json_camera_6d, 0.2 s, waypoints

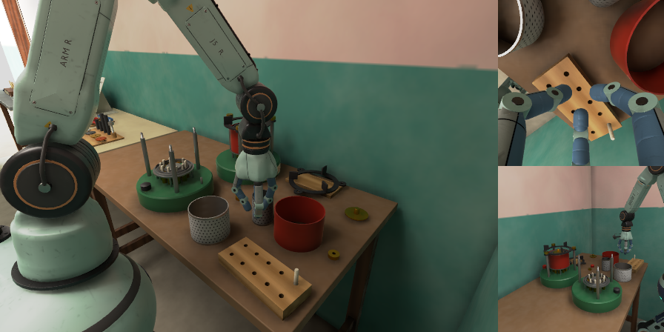R 17 99 660, 1 90 43, 91 17 -37, 24, tips 0 -20 147, 18 10 146, -17 10 146. Base. Camera 506, -2 -90 -43
{"arm": {"position": [0.017, 0.099, 0.660], "rotation": [0.410, -0.401, 0.819, 0.912, 0.166, -0.375], "gripper": 0.024, "thumb": [0.000, -0.020, 0.147], "index": [0.018, 0.010, 0.146], "middle": [-0.017, 0.010, 0.146]}, "base": [0.000, 0.000, 0.000]}

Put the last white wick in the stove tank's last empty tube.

{"arm": {"position": [0.047, 0.123, 0.618], "rotation": [0.384, -0.400, 0.832, 0.923, 0.147, -0.355], "gripper": 0.024, "thumb": [0.000, -0.020, 0.147], "index": [0.018, 0.010, 0.146], "middle": [-0.018, 0.010, 0.146]}, "base": [0.000, 0.000, 0.000]}
